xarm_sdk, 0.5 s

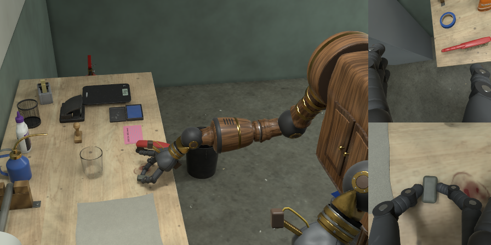R 603 -462 27, 71 -7 -70, -6 -100 4, 18, tips 0 -18 144, 23 104 128, 0 17 146, -23 99 132. L 466 381 477, 62 22 -76, -15 -91 -39, 126, tips 0 76 145, 23 -74 147, 0 -74 147, -23 -74 147. Camera 680 783 1105, -14 -82 -56, -99 16 2
right.set_servo_cartesian([603.1, -462.2, 27.3, 176.7, -45.1, -1.0])
right.set_gripper_position(121)
right.move_thumb(0.0, -18.4, 143.6)
right.move_index(23.0, 103.6, 128.3)
right.move_middle(0.0, 17.2, 145.8)
right.move_ring(-23.0, 98.6, 132.4)
left.set_servo_cartesian([465.6, 381.0, 476.5, -152.5, -31.6, -24.7])
left.set_gripper_position(850)
left.move_thumb(0.0, 75.8, 144.9)
left.move_index(23.0, -74.1, 146.5)
left.move_middle(0.0, -74.1, 146.5)
left.move_ring(-23.0, -74.1, 146.5)

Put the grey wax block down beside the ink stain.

right.set_servo_cartesian([604.9, -460.4, 18.2, 176.7, -45.1, -1.1])
right.set_gripper_position(22)
right.move_thumb(0.0, 1.6, 135.2)
right.move_index(23.0, 103.6, 128.4)
right.move_middle(0.0, -15.8, 128.8)
right.move_ring(-23.0, 98.4, 133.0)
left.set_servo_cartesian([465.7, 381.2, 476.1, -152.5, -31.7, -24.7])
